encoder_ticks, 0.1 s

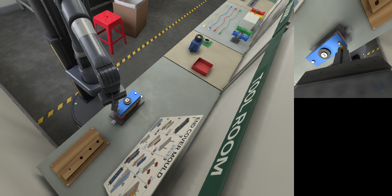R joints 19 17 90 0 73 1, 430 -125 114, -1 0 -100, -34 -94 0, 5. Torso joints 356. Base. Camera 711 -314 721, -26 46 -85, 78 62 9
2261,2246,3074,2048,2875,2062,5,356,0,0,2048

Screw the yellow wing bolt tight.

2261,2245,3075,2047,2874,2363,0,356,0,0,2048
